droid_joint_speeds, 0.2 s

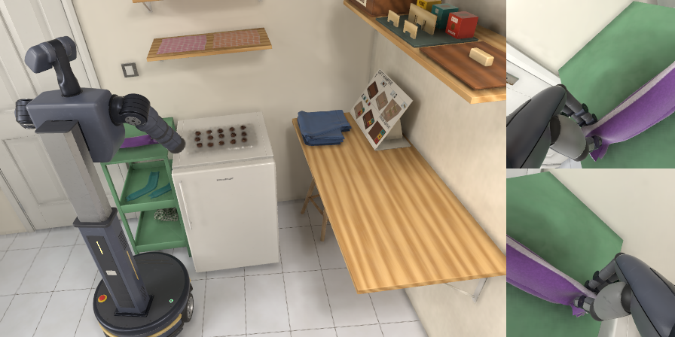R joints 30 14 -44 89 13 -69 30, 572 -48 15, 0 0 -100, 97 25 0, 4, tips 25 32 126, 22 53 127, 5 48 127, -12 47 121, -28 49 110. L joints 55 42 -87 104 21 -69 85, 530 163 12, 0 0 -100, -99 -13 0, 8, tips 12 -26 124, 21 -48 125, 3 -49 127, -13 -48 123, -28 -88 110. Torso joints 828. Base. Camera -1229 -860 1103, 80 11 -59, 9 -99 -7

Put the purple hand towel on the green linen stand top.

[-0.03, -0.03, -0.02, -0.17, -0.04, 0.17, -0.01, 1.00, 0.000, 0.000, 0.000, 0.000, 0.000, 0.000, 0.000, 0.000, 0.000, 0.000, 0.000, 0.000, 0.000, 0.000, 0.000, -0.09, -0.05, -0.01, -0.16, -0.08, 0.12, 0.01, 1.00, 0.000, 0.000, 0.000, 0.000, 0.000, 0.000, 0.000, 0.000, 0.000, 0.000, 0.000, 0.000, 0.000, 0.000, 0.000, 0.000, 0.000, 0.000, 0.00]
